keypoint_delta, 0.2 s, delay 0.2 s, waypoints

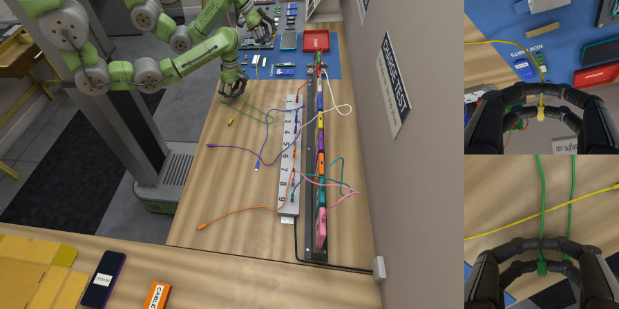R -94 738 893, -5 100 0, -70 -3 -72, 0, tips 19 -7 129, 18 4 129, -18 13 129, -18 -14 130. L 81 620 1092, 55 82 -15, 44 -13 89, 0, tips 18 6 130, 18 -5 131, -18 -13 129, -18 11 130. Base. Camera 756, -11 78 61, 99 14 0

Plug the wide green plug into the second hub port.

R501455494574488470580491465t500520483i500470471m500469474r500533473 L499499500500501499500501499t500478480i500532468m500530475r500469473 B500499500
